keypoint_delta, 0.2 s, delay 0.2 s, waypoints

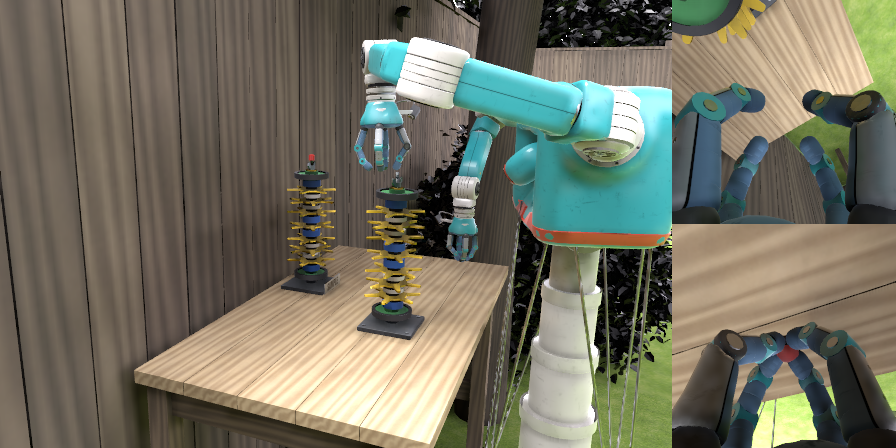R 388 482 1669, 0 100 0, 100 0 3, 9, tips 0 -8 121, 12 0 123, 0 14 122, -10 0 122. L 97 143 1170, 5 100 -8, 98 -6 -21, 41, tips 0 27 123, 27 0 123, 0 -27 123, -27 0 123. Base. Camera 543, 0 22 97, 100 -1 0

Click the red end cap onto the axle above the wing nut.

R500473499509499501492500501t500528476i459501455m501459458r539501460 L466538422500494468501500499t500500500i500500500m500500500r499500500 B500500500
